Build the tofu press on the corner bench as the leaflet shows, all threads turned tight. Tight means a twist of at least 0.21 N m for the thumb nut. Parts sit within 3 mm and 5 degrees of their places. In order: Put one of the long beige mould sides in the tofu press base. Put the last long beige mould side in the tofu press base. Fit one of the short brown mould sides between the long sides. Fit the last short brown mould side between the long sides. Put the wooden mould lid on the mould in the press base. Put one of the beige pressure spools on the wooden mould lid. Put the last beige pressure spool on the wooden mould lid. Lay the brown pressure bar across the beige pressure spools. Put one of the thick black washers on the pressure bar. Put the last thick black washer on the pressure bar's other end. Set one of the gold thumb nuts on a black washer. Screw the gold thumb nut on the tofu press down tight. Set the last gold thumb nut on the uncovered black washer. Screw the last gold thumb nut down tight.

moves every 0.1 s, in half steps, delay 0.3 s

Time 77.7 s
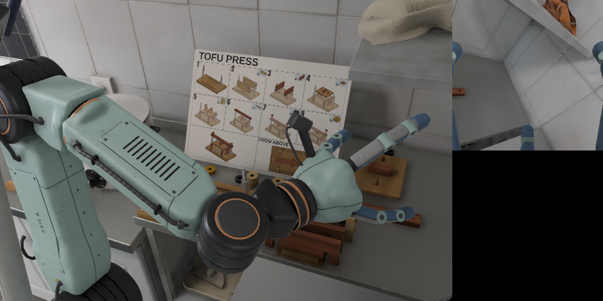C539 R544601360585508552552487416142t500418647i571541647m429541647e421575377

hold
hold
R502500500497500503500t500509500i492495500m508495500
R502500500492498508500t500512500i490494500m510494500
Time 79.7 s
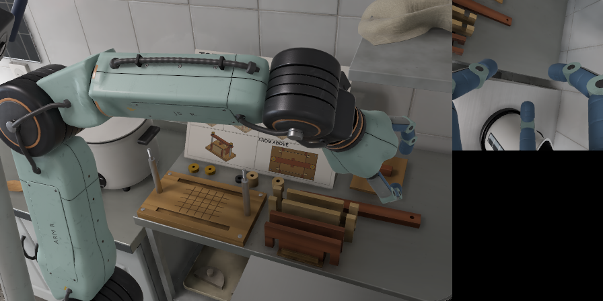C539 R546608365554577533575473440055t500457647i528516647m472516647e430574370

R490534531473478508500t500512500
R487536536474476506500t500506498i490494496m510494496
R484538537474474504500t500504500i499499500m501499500
R482540537477472502500t500502500
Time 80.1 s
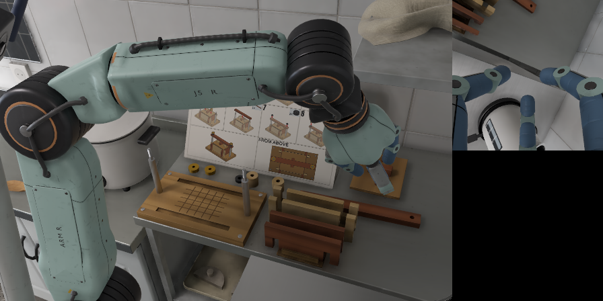C539 R545614370542588522585470457033t500472647i520512647m480512647e433574367

R484540537479470501500i504502501m496502501
R484540539481468501500
R484538539485466500500
R484538539487466501500
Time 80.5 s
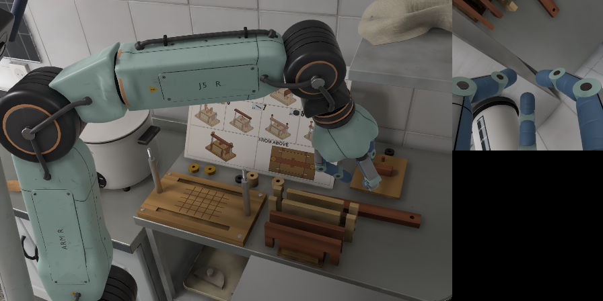C539 R541623377537592513592466481025t500478647i517510647m483510647e432574366

R484540537487464501500
R486540538490464499500
R488540538492464500500
R488538540492464500500
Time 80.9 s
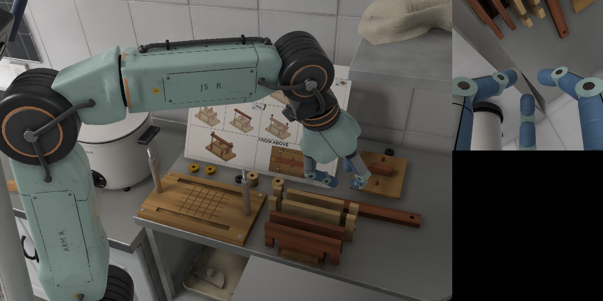C539 R538631386533594510593466509027t500479646i519511646m481511646e431574364

R490540541492464498500
R488542540492464500500
R489544543491464502500
R491544543489464501500
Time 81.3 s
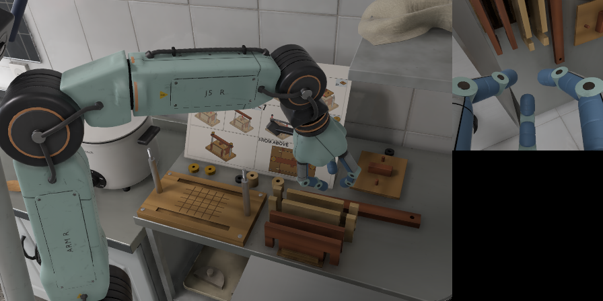C539 R535640394531594512587467537027t500479646i519511646m481511646e432574364

R491544543489466503500
R491544543488466505500
R493544542487466509500
R494540540487468511500
